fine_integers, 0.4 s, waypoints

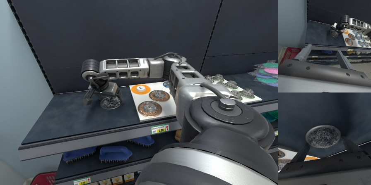R 448 -392 1035, 13 -43 -90, 96 29 0, 106. L 373 -5 1247, 38 -73 -57, -84 -53 12, 83. Base. Head -58 33. Camera 87 -75 1373, 45 -71 -54, -85 -53 0
44822,-39178,103519,16322,22080,-3828,10607,37315,-475,124684,21213,-10903,10190,8322,0,0,0,-10111,5756

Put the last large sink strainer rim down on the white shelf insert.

44226,-40709,107203,16353,22136,-3809,9814,37387,-491,124672,21218,-10904,10182,8322,0,-1,-3,-10109,5756
